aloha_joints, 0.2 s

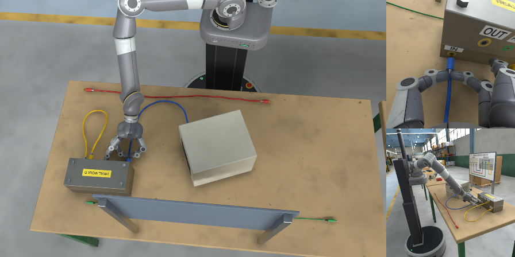R joints 70 73 36 99 -27 -14 46, 651 -339 881, 71 0 -70, 16 -97 17, 3, tips 0 -16 159, 30 95 176, 0 10 161, -30 94 176. Torso joints 918. Base. Camera 1115 97 2408, -39 -11 -91, -19 98 -3
[1.223, 1.273, 0.627, 1.727, -0.466, -0.249, 0.798, 0.02, 0.000, -0.016, 0.159, 0.030, 0.095, 0.176, 0.000, 0.010, 0.161, -0.030, 0.094, 0.176, 0.918, 0.000, 0.000, 0.000]

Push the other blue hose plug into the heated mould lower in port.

[1.217, 1.279, 0.630, 1.714, -0.467, -0.243, 0.798, 0.00, 0.000, -0.007, 0.154, 0.030, 0.094, 0.176, 0.000, -0.004, 0.153, -0.030, 0.094, 0.176, 0.918, 0.000, 0.000, 0.000]
